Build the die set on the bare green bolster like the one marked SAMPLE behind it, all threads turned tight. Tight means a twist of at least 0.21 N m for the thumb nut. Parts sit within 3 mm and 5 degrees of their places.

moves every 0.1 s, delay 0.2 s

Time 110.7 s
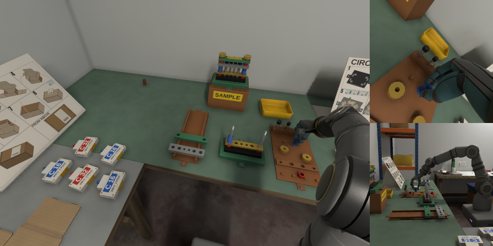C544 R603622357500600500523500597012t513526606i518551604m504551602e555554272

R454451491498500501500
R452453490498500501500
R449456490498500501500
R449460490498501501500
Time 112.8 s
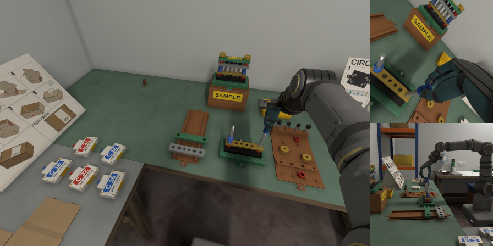C544 R566599350497600491523510597012t513526606i518551604m504551602e549549251

R501533500
R500535500
R500531500
R500524500
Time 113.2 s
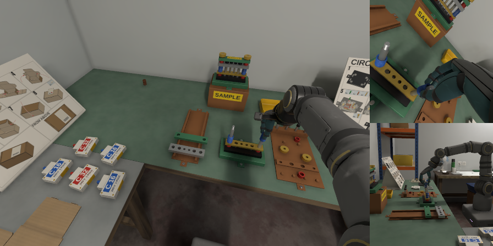C544 R566609350497600491523510597012t513526606i518551604m504551602e549549252

R501514500
hold
hold
hold
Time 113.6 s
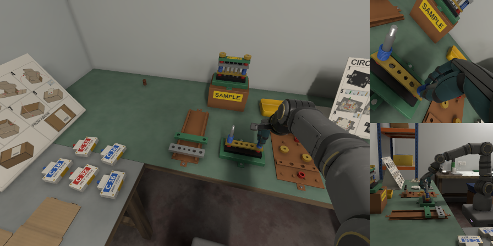C544 R566617349497600491523510597012t513526606i518551604m504551602e549549253

hold
Rt500507499i500497499m500497499
Rt500499500i500499500m500499500
R500500501i500501500m500501500
Rt500499500i500502500m500502500
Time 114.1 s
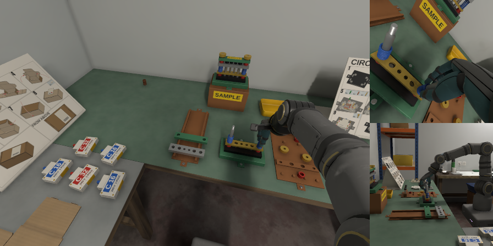C544 R566617349497600491523510597013t512526606i518551604m503551603e549549253

Rt500499500i500503500m500503500
R501498500t500498499i500503500m500503500
R501491500t500491499i500508501m500509501
R501481500t500493499m500508502
